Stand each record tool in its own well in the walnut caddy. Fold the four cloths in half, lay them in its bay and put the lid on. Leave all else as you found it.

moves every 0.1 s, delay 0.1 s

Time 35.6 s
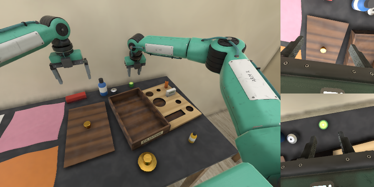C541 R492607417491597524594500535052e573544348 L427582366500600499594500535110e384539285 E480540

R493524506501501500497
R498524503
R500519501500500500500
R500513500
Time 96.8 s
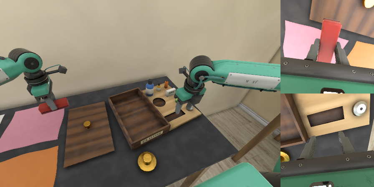C541 R549607341498600507591499541053e639549310 L405602345500600500544500410035e360552264 E480540

R466499460494498498500
R466498461494499498503
R466498461495499498500
R466498461495498498500e457483531 L500499499
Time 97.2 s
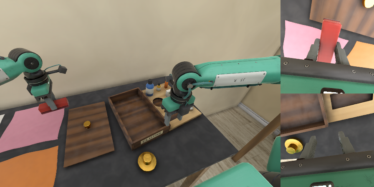C541 R537607328501600500590499543053e626542322 L405602345500600500544500410035e360552264 E480540

R466499461495498498500e453483530
R467499461495498498500e450485528
R468499462495499498500e448487525
R470500465495499499500e451492521
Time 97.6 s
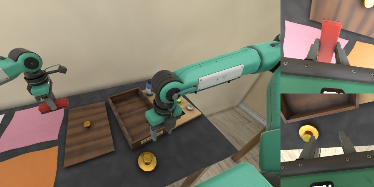C541 R521606310505600493589499545056e607535335 L405602345501600500544500410035e360552264 E480540

R477507473496499499500e458498516
R485514482
R492518490
R496518495499500501500
